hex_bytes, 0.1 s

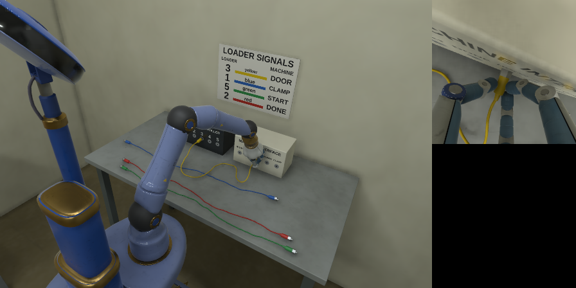R 213 808 1074, 27 90 35, 79 0 -61, 11, tips 0 -19 146, 9 6 144, -5 9 143. Base. Camera 874, 2 55 83, 100 -3 0

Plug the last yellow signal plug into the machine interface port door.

7E08047B2800800800E838007F17FE81780F8037EF80D805800800800
